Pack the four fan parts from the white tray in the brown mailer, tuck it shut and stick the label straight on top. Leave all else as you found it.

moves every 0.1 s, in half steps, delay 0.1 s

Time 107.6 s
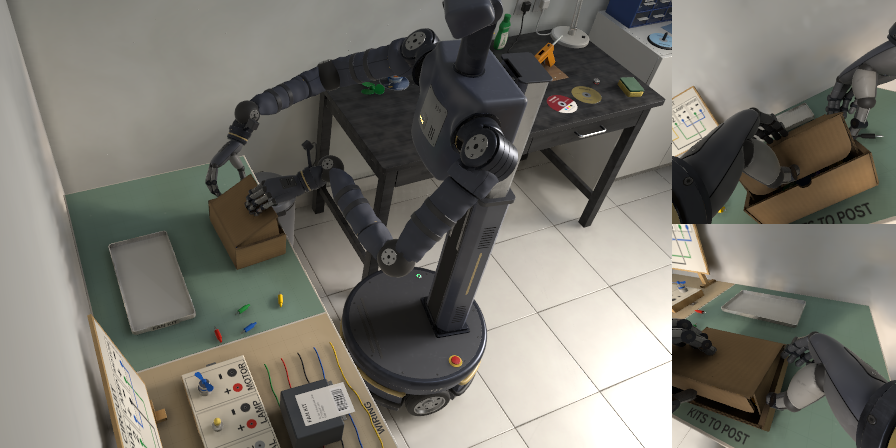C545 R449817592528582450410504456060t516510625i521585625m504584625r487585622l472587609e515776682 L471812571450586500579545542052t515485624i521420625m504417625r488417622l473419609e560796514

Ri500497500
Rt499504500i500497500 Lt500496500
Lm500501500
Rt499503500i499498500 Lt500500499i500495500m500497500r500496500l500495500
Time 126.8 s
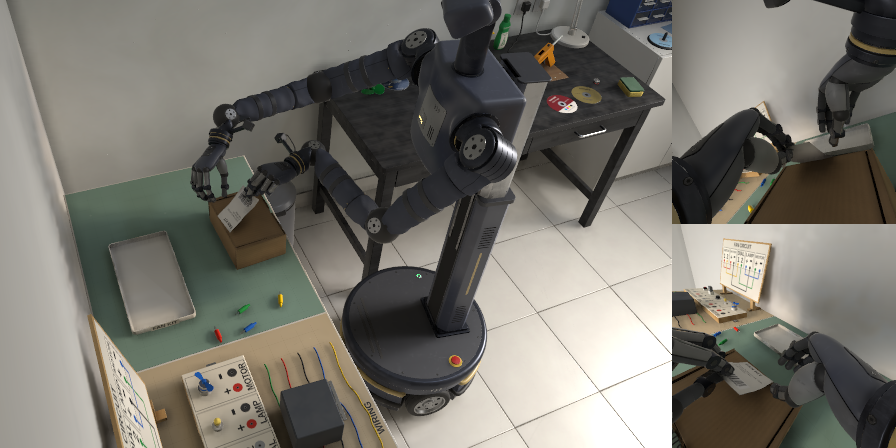C545 R443807571524584451438474426030t515524625i521569625m504570625r487570622l472572609e508776661 L466803570440563451537576553000t515459623i524450625m506448624r489457556l478458551e553797543

R528522451 L520536511496500509500e495498495
R523522458 L517534508496500507500e495494497
R518520467 L513526505497500505500e496494501
R512514478 L509518504e496496501
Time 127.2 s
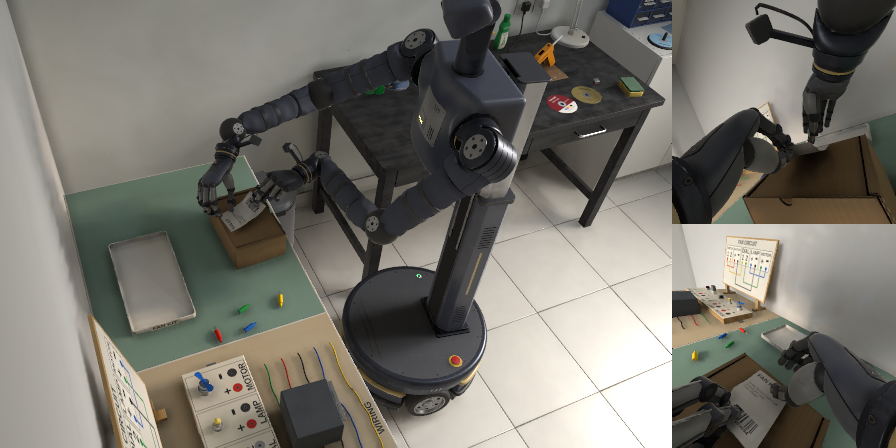C545 R449811561524584451438474426030t515524625i521569625m504570625r487570622l472572609e509778657 L469811572436557448532581550000t515459623i523450625m507448624r489457556l478458551e552796542

R506508491 L503508503500500502500
hold
L500500500
hold
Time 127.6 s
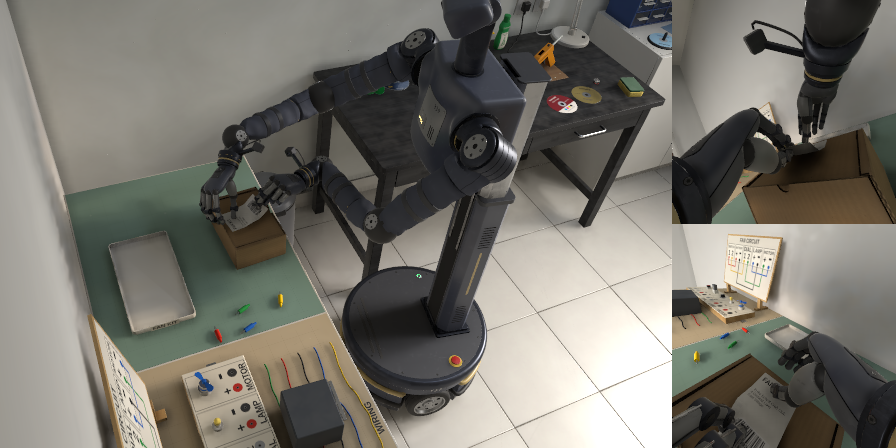C545 R450813559524584451438474426030t515524625i521569625m504570625r487570622l472572609e509779656 L470812573435556448531581549000t515459623i523450625m507447624r489457556l478458551e552796542

hold
L503502497500504500500
L507506496500510500500
L508508494500512500500
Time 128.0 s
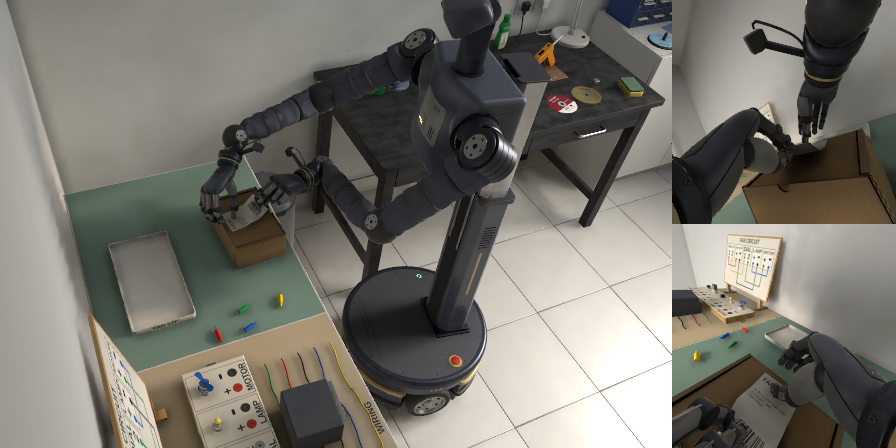C545 R450813560524584451438474426030t515524625i521569625m504570625r487570622l472572609e509779656 L471813573434556449532581549000t515459623i523450625m507447624r489457556l478458551e553796540

L508510492500512500500t500489496m499507496
L506508493500508498500t500488495i499506497m499509495
Lt501487495i498507497m499510495
Lm499510495
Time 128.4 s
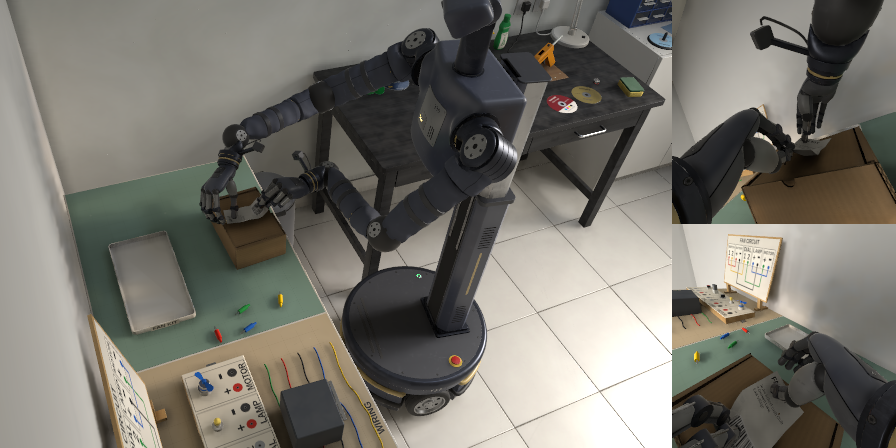C545 R450813560524584451438474426030t515524625i521569625m504570625r487570622l472572609e509779656 L472813572431556454535581546000t515457623i524450625m506447624r489457556l478458551e554797536

hold
hold
R498500501t499500499 L498502501503496503500i498508497
R495500505 L495498503507492504500
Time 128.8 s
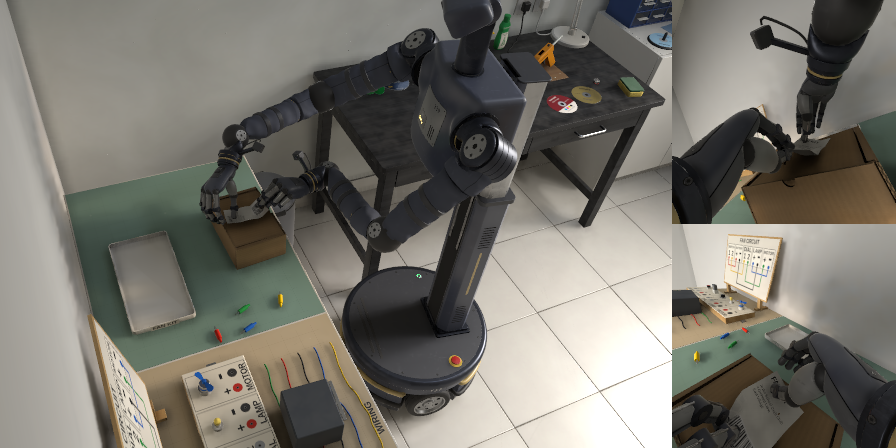C545 R450813560524584451438474426030t515524625i521569625m504570625r487570622l472572609e509779656 L472813572431556454535581547000t514456623i523450625m506447624r489457556l478459551e554797537

R493500511 L494494507511488505500
R495500513500498500500 L494492509513486507500t501494498i499504498m500507496
R496504509t500500501 L494494507509488506500m500506497
R497508503 L497496503
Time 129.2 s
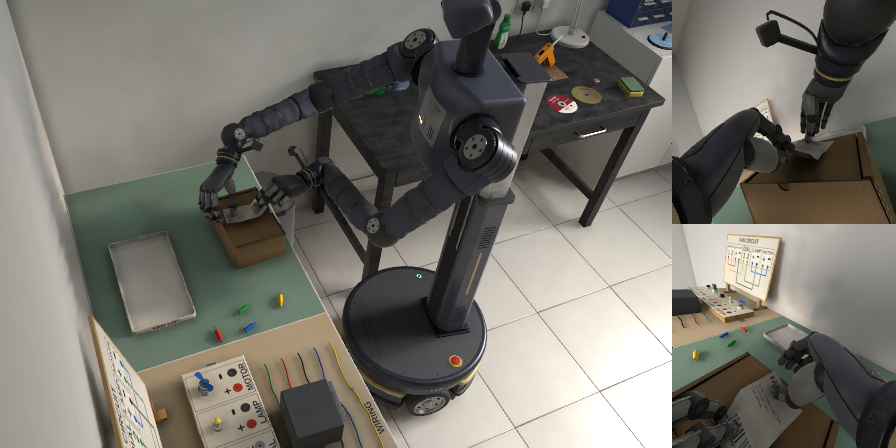C545 R449813562524584451439474425030t515524624i521569625m504570625r487570622l472572609e509779657 L470812573433556452527579556000t514457623i523450625m506448624r489457556l478459551e553797543

R500512500
R502512499
hold
hold
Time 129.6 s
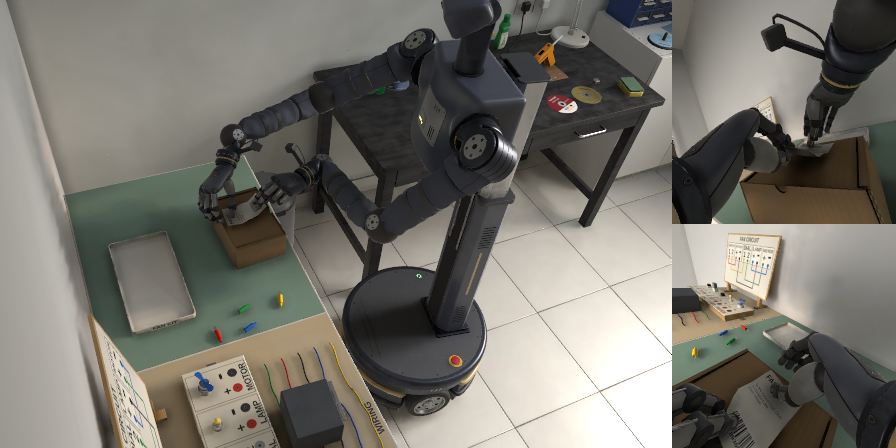C545 R449815562524584451439474425030t516525625i521569625m504570625r487570622l472572609e510779656 L470812573433556452526578556000t515457623i523450625m506449624r489457556l478458551e553796543

R500504500 Lt500492497i499506498
Rt499499499
hold
L497500503500498500500
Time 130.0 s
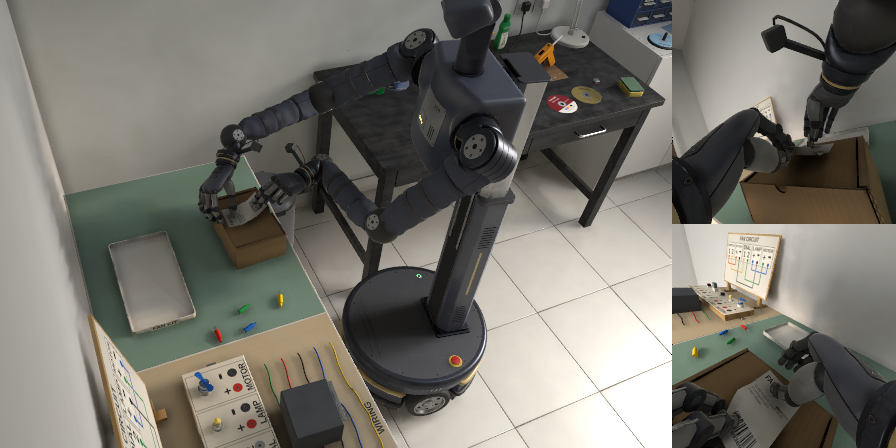C545 R449815562525584451439474425030t516525624i521569625m504570625r487570622l472572609e510779656 L470812573433556452526578556000t515457623i524450625m506449624r489457556l478459551e553796543

Rt498499500 L497500505500496500500
R500504500 L497500505500496500500
R500506500 L497500503
Rt497499501 L498500501500498500500
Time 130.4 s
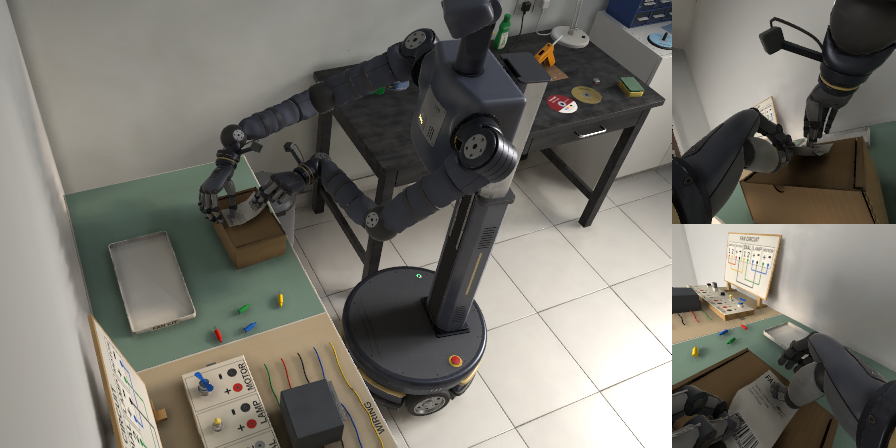C545 R449815562525584451439474425030t516524624i521569625m504570625r487570622l472572609e510779656 L470812574434556451524578557000t515457623i524450625m506449624r489457556l478459551e552796546

hold
hold
Lt500490497i497507497m499506497
Lt501488496i497508497
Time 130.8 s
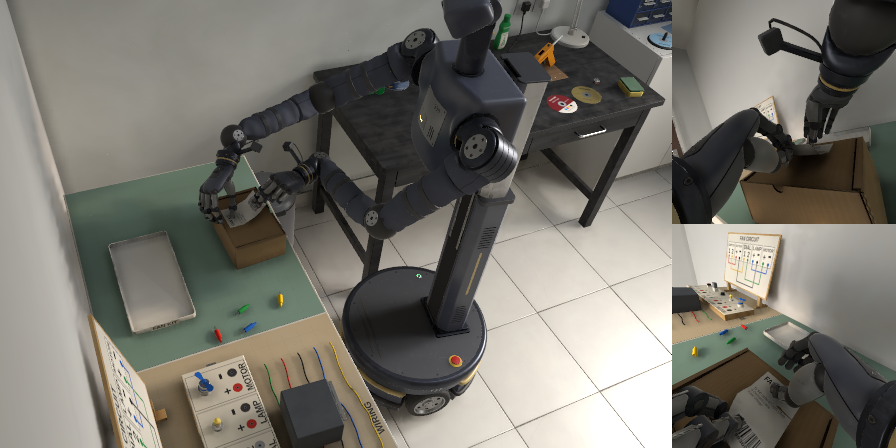C545 R449815562525584451439474425030t516524625i521569625m504570625r487570622l472572609e510779656 L470812574434556450524578557000t515457623i524450625m506449624r489457556l478459551e552796546

Lt501486495i497510496m499507496
Rt497499500 Lt501490496i498509497m500506497
L498500501t501489496i497510496
Lt501487495m500507497
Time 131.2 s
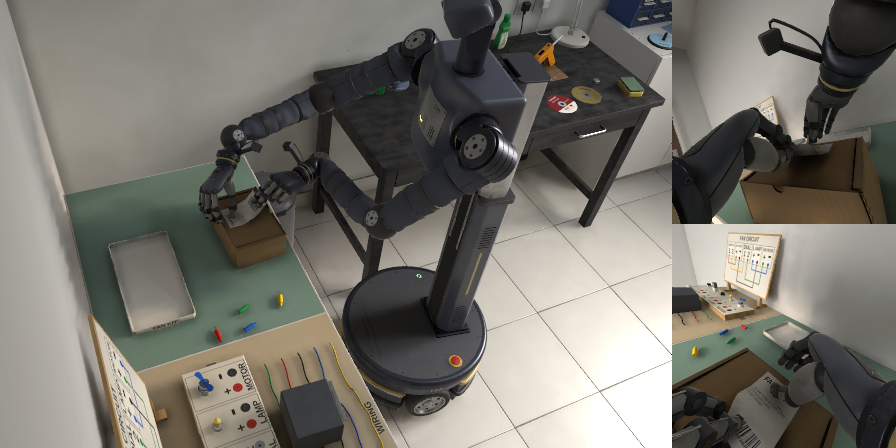C545 R449815562525584451439474425030t516524625i521569625m504570625r487570622l472572609e510779656 L470812574434556450524578557000t515457624i524450626m506450624r489457556l478458551e552796546

Rt497499500 Lt501486494i497510495m499507496
Rt497499500 Lt501485494i497511496
Lm500507496
R500508500
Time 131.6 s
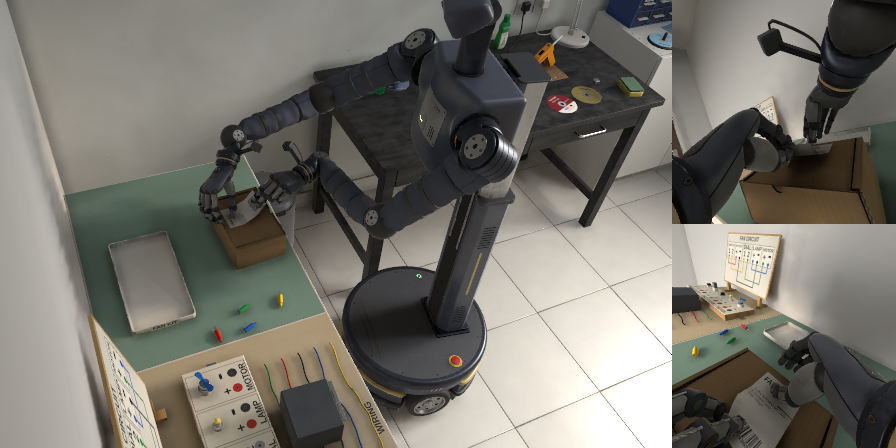C545 R449815562525584451439474425030t515524625i521569625m504570625r487570622l472572609e510779656 L469812575434556450524578557000t515457623i524450626m505451624r489457556l478459551e552796547

R500510500
R500514500t496499500
R500518498
R500518498 Lt500492497i498506498m500503498
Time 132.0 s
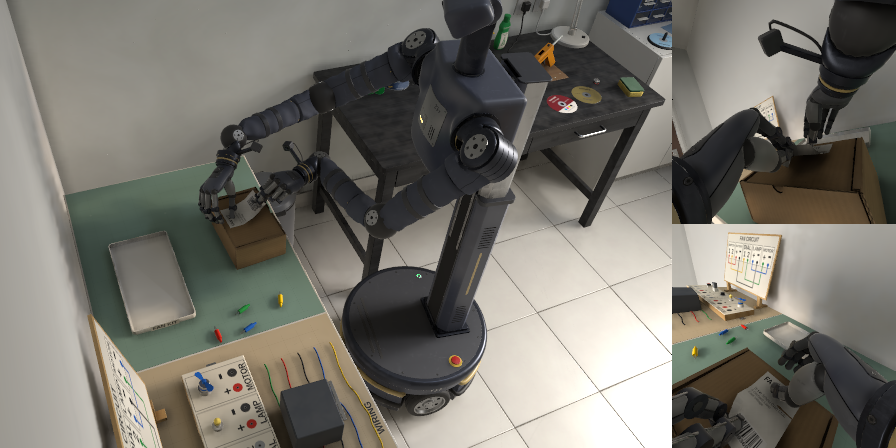C545 R449815562524584451439474425030t516525624i521569625m504570625r487570622l472572609e510779656 L470812575434556450524578557000t515457624i524450626m506451624r489457556l478459551e552796547

L499500498500502500500t499500500i500499500m500501500
Rt495498500 L497498497500504500500t500502500i500498500m500498500
L497498495500506498500t500503500i501495501m500497500
L495496495500506498500t500503500i501493502m500496500
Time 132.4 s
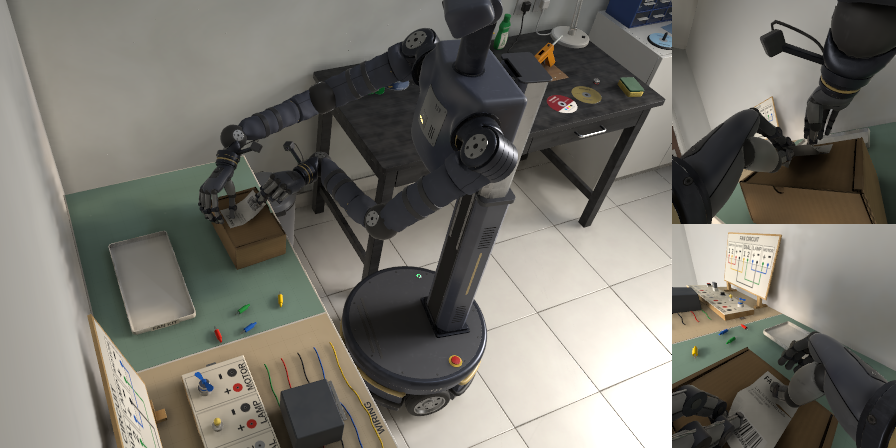C545 R449816562525584451439474425029t516525624i521569625m504570625r487570622l472572609e510779656 L470811574433556451525578557000t515460624i524450626m506450624r489457556l478459551e552796545

Rt494497500 L495496495500506500500t500508500i500488500m500491500r500501502l500501501
L495496495500506500500t500513500i500486500m500488501r501503503l501502505
L495498495500504500500t500514500m500491501r500502506l500501504
Lt501511500i500496499r500501504l500501503
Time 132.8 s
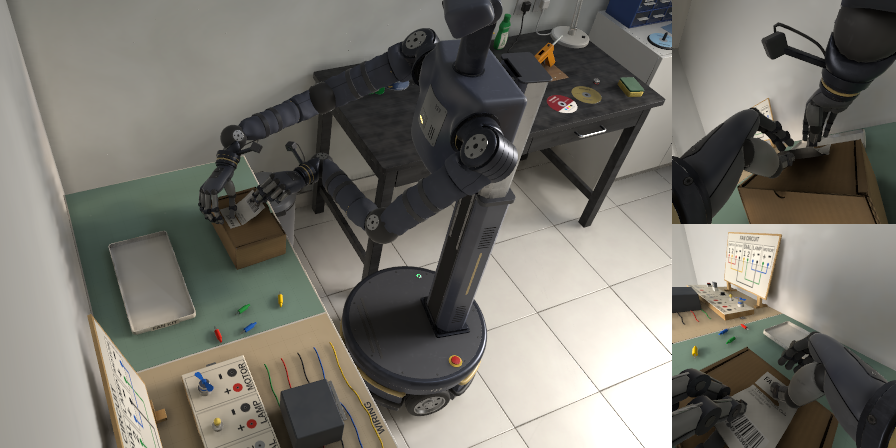C545 R449816562525584451439474425030t516525624i521569625m504570625r487570622l472572609e510779656 L469810574431557454528578556017t514470624i524437626m506438625r490459559l478460554e552796542

L496500499500502500500l501501504
Rt494497501 Lr500500502l501501504
Lt503502500r500500502
L498502500t503500500r500500502
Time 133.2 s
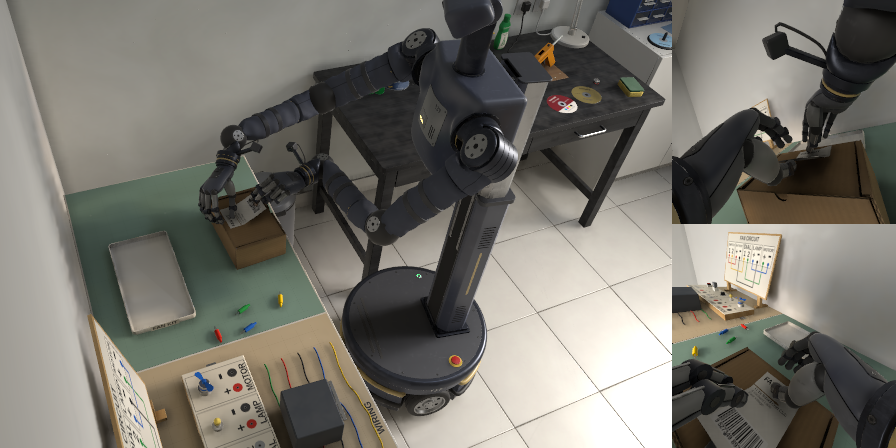C545 R449815562525584451439474425030t515525624i521569625m504570625r487570622l472572609e510779656 L469810573431557455528578555026t513477624i524436625m506436625r490460563l479461558e553796541

Lt503499501r500500502l500500501
Lt503498501r500500502
Lt502498501r500500502
Lt502498500
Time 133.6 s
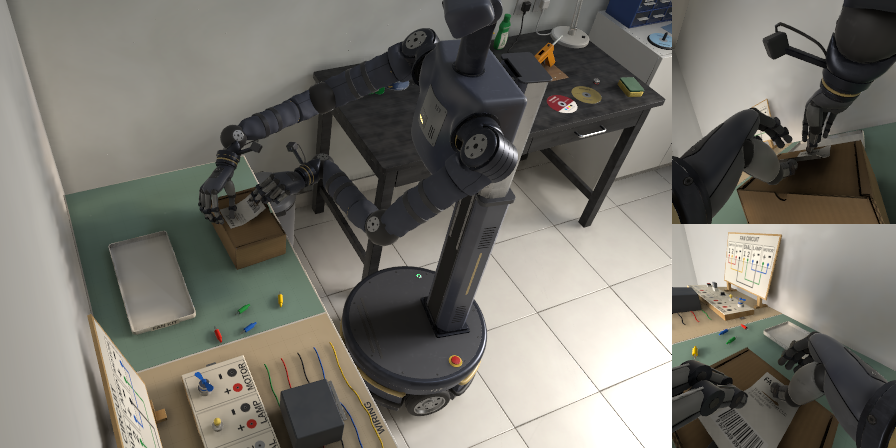C545 R449815562525584451439474425029t515525625i521569625m504570625r487570622l472572609e510779656 L469810573431556455528578555024t515475624i524436625m506436625r490460565l478461559e553796541

R500518498t493496500
R500520498 Lt501498500
R500522498
L500502502500504492500
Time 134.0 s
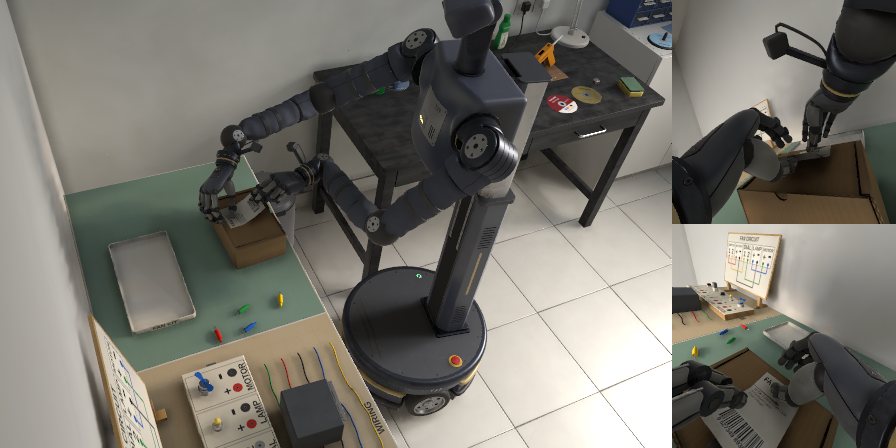C545 R449815562525584451439474425030t515525624i521569625m504570625r487570622l472572609e510779656 L469810573431556455528578555022t516473624i524436625m506436625r490460566l478461560e553796541

L505504503497506485500
R500524498t493495500 L511504507497510479500e496496481
L516504512496512474500t499499500e492490475
L517500514495514472500e493492478
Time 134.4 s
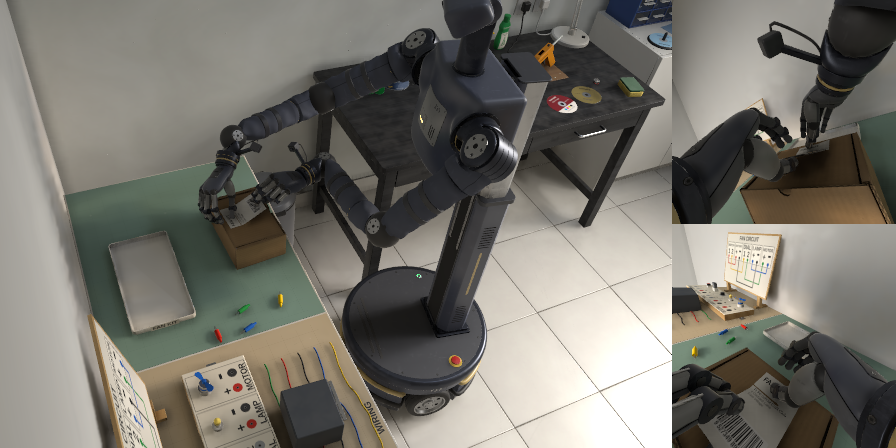C545 R448816562525583451439474425030t517524624i521569625m504570625r487570622l472572609e510779655 L471811574435563457540576552022t517473625i524436625m506436625r490460566l478461560e552795537

R502522499t491496500 L514504510495514472500t498498500e496496483
L509506506498510475500
L505506505498508481500
L501504502498504489500
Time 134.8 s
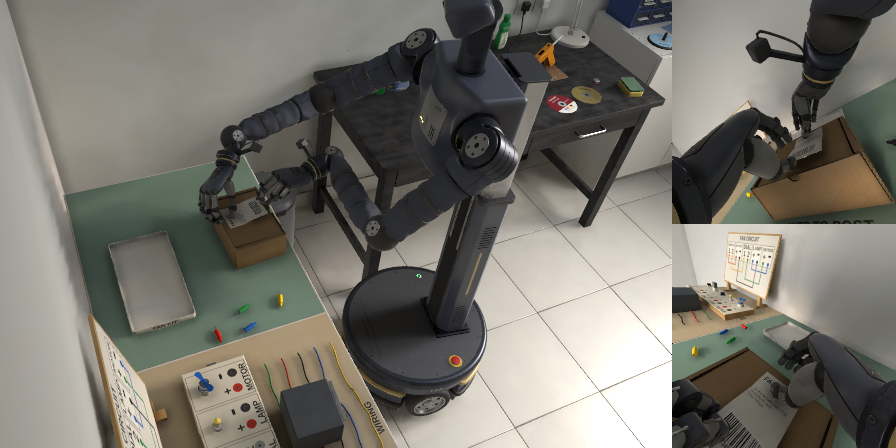C545 R448816562525584451439474425030t516525624i521569625m504570625r487570622l472572609e510779655 L475812577445573461557568546020t515471625i524436625m506436625r490460566l478461560e552795535

Rt491495501 L498504500499502496500
hold
L497502497
R500520498t491494500 L499500496
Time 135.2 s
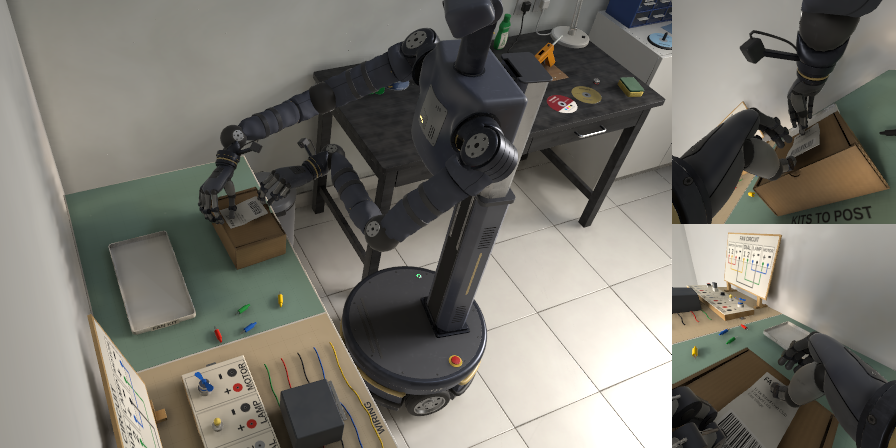C545 R448815562525583451439474425029t515525625i521569625m504570625r487570622l472572609e510779655 L475812578446575461560567544020t515471625i524436625m506436625r490460566l478461560e552795534

R501504494 L508496494
R502488490500502500500 L521490489t500504500i500496500m500496500
R507488481 L537484468t500510500i500490500m500489500e525514465
R512496474t498498500 L547478443e551530451
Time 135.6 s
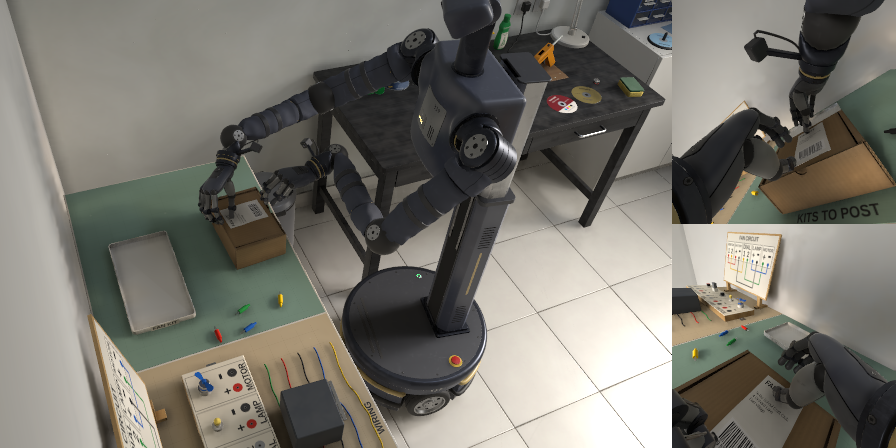C545 R449814560525584451438475426035t507520624i521569625m504570625r487570622l472572609e509779656 L479810574446575461560566544028t515475625i524431625m506431625r490460566l478461560e554796530

R513512479t506503500 L552476422m500494500e565532438
R506524491t506505500 L553478410e571524429
R502524499t506504500 L550480405e582524434
R500516500t503501500 L545482410e593528449
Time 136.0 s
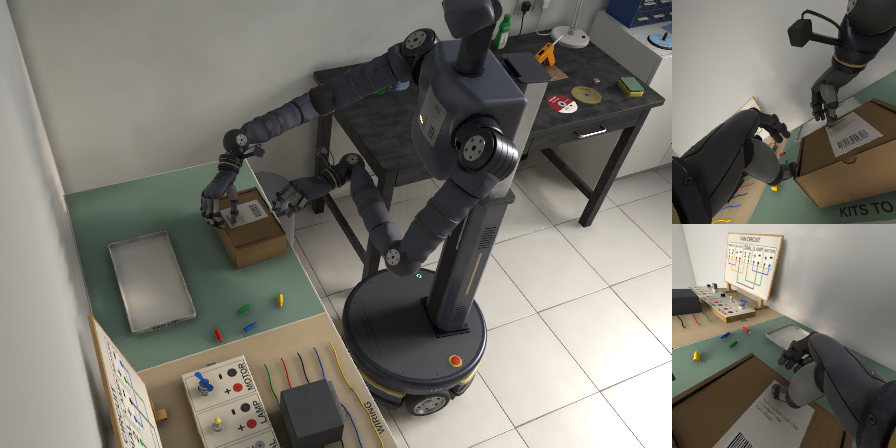C545 R450816558524583450438474426028t515526624i521569625m504570625r487570622l472572609e510780654 L491805556446575461560566544040t515480625i524426625m506426625r490460566l478461560e569802516

R497498503 L537484425e581522462
R493480513 L528488445
R475478543t499497501 L515494471
R462494571t499499500
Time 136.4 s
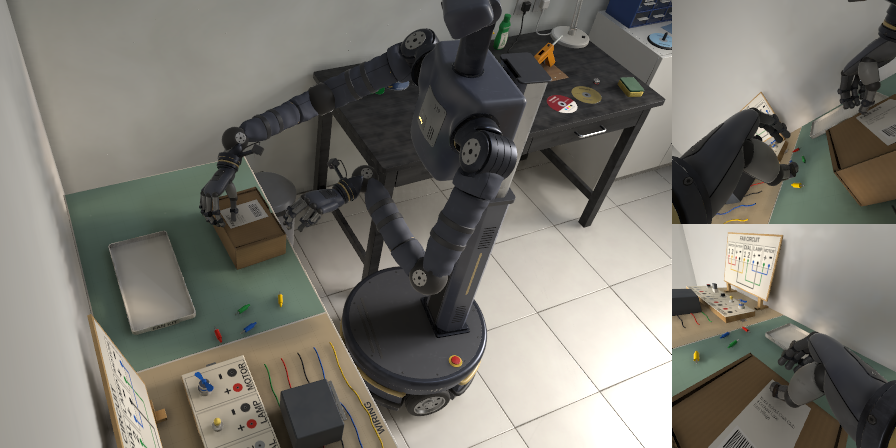C545 R448813561524584451438474426030t516525624i521569625m504570625r487570622l472572609e509779656 L497802544446575461560566544040t515480625i524426625m506425625r490460566l478461560e581805509

R472518557
R488532522t499500500
R500524500
R503512497
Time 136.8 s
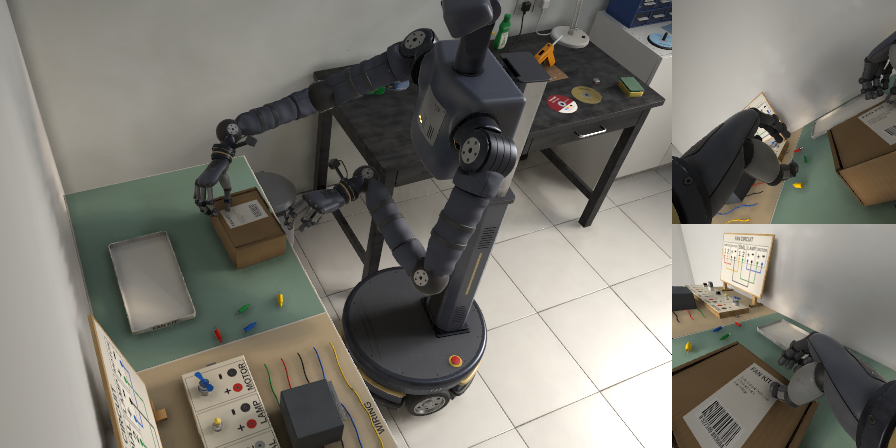C545 R444816569524583450438474426029t518526624i521569625m504570625r487570622l472572609e510779658 L497802545446575461560566544040t515480625i524426625m506425625r490460566l478461560e581804509

R507492498t497498500e497494514
R516474500502500500500t496497501
R546472507509496496500t498498500
R581484514516492492500t500499500
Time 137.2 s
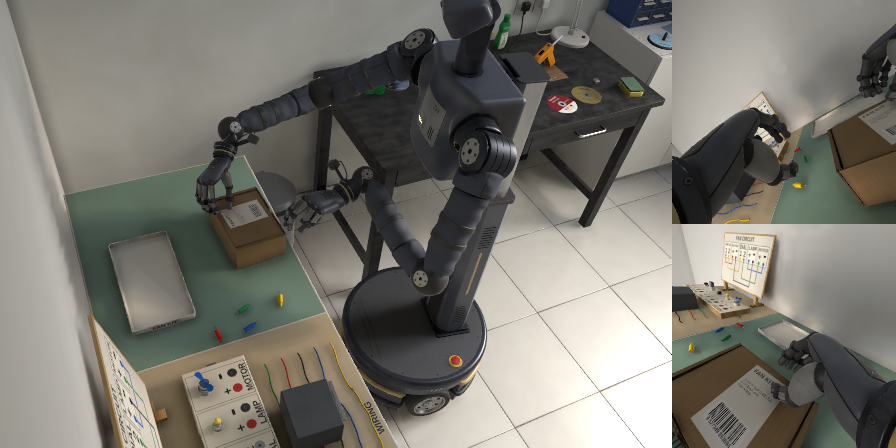C545 R449812569526585453439477425031t514524625i521569625m504570625r487570622l472572609e510778663 L496802544446575461560566544040t515480625i524426625m506425625r490460566l478461560e581805509

R593498515521492489500t501500500 L502498500
R583508514519492490500
R550518508512494493500
R518524502507498496500
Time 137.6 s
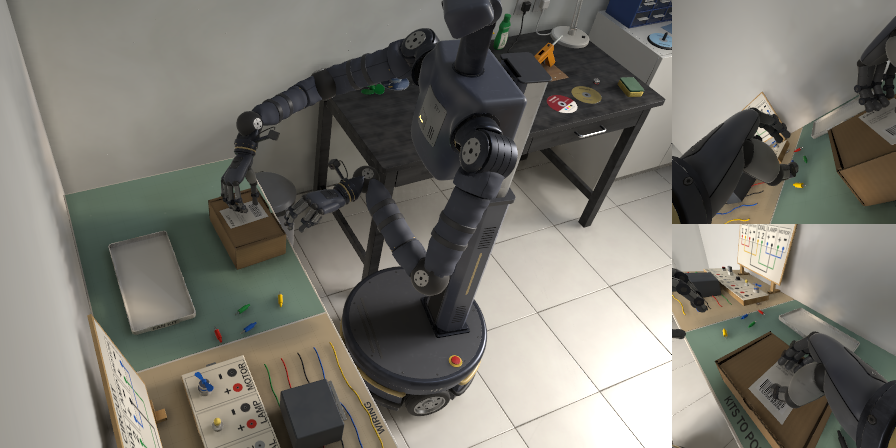C545 R465814573533588466441491420031t515524624i521569625m504570625r487570622l472572609e511777672 L497802544446575461560566544040t515480625i524426625m506425625r490460566l478461560e581804509

R502522499
R498518500
R500518502
Rr499502501
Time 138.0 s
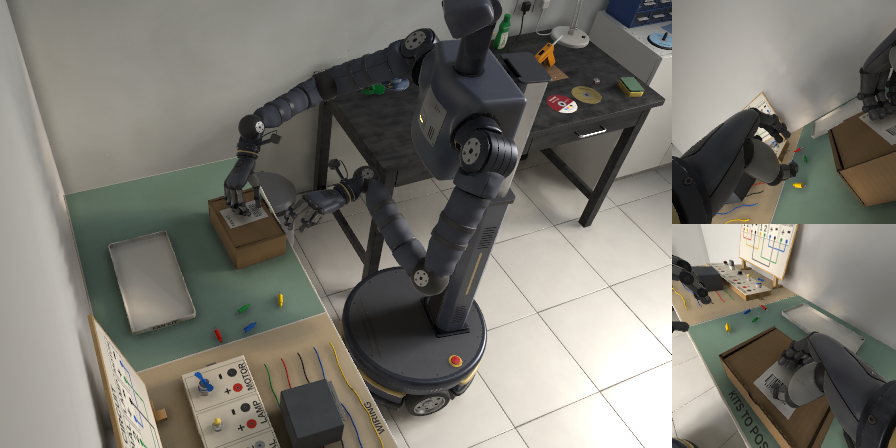C545 R466816572533588466441491419031t515524624i521569625m504570625r488568620l472572609e512778671 L497802544446575461560566544040t515480625i524426625m506425625r490460566l478461560e581804509

hold
hold
hold
R501520504488498505500
R502524507479498511500r498503502
